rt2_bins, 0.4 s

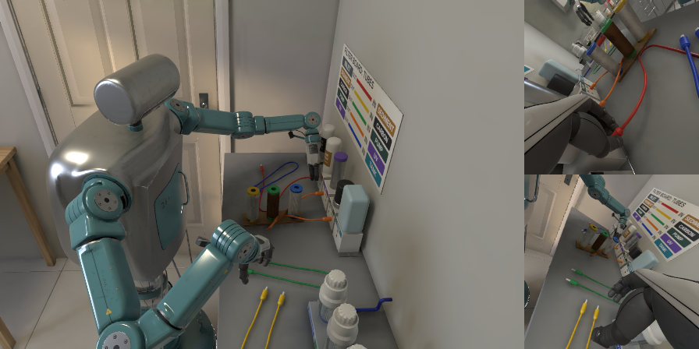R 420 -192 185, 0 -1 -100, 42 91 -1, 58, tips 15 10 124, 21 83 125, 4 83 125. L 558 443 47, 16 3 -99, -19 98 0, 8, tips 16 -37 124, 21 -60 125, 5 -60 125. Base. Camera 511 -812 928, -10 81 -58, 99 15 3

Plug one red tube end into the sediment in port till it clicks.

0 128 128 128 128 128 128 100 128 128 128 128 128 128 128 128 128 132 129 129 129 126 127 255 128 128 128 128 128 128 128 128 128 128 128 128
